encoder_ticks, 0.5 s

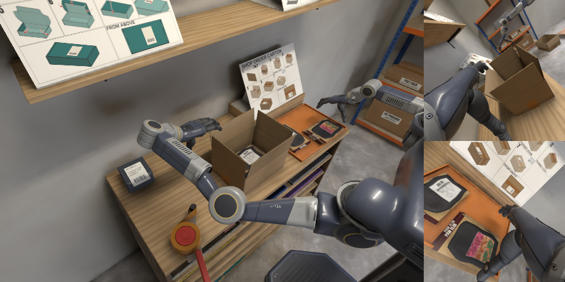R joints 90 78 -92 91 76 -52 3, 474 -463 127, -1 -1 -100, 100 -1 -1, 96, tips 15 -29 113, 21 123 113, 4 123 115, -13 124 111, -28 118 91. L joints 36 85 -51 27 114 -108 -87, 587 270 283, 0 -37 -93, 0 93 -37, 96, tips 15 36 106, 21 -129 107, 4 -130 108, -12 -131 104, -31 -125 83. Torso joints 599. Base. Camera 74 647 932, 55 -45 -70, -63 -78 0
3070,2941,1003,3087,2914,1454,2083,96,15,-29,113,21,123,113,4,123,115,-13,124,111,-28,118,91,2454,3014,1463,2359,3340,818,1060,96,15,36,106,21,-129,107,4,-130,108,-12,-131,104,-31,-125,83,599,0,0,2048

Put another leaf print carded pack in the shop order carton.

3098,2840,915,3067,2819,1541,2070,96,15,-29,113,21,123,113,4,122,115,-13,123,111,-28,120,90,2454,3014,1463,2358,3340,818,1059,96,15,36,106,21,-129,107,4,-131,108,-13,-132,105,-31,-125,83,600,0,0,2048
